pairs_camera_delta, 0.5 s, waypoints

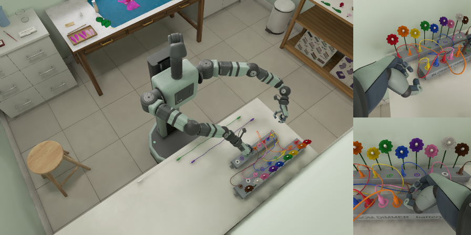R 493 212 1603, 76 14 64, 25 84 -48, 0, tips 15 30 91, 16 45 92, 6 37 56, -8 35 49. L 676 20 1674, -51 71 49, -57 -70 42, 13, tips 14 -22 90, 15 -57 92, 5 -37 62, -9 -33 56. Base. Camera 1570, -3 -50 -86

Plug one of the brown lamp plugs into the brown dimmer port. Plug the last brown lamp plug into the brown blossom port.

R: position x=-2 y=+2 z=+4 rotation rx=+0.0 ry=-0.2 rz=+0.1 thumb thumb_x=+1 thumb_y=+6 thumb_z=-3 index index_x=+1 index_y=-6 index_z=-4 middle middle_x=+0 middle_y=+0 middle_z=-1 ring ring_x=+0 ring_y=+0 ring_z=-1 | L: position x=+0 y=+0 z=+0 grip=+1 thumb thumb_x=+0 thumb_y=+0 thumb_z=+0 middle middle_x=+0 middle_y=+0 middle_z=+0 ring ring_x=+0 ring_y=+0 ring_z=+0 | base forward=+0 left=+0 turn_left=+0.0
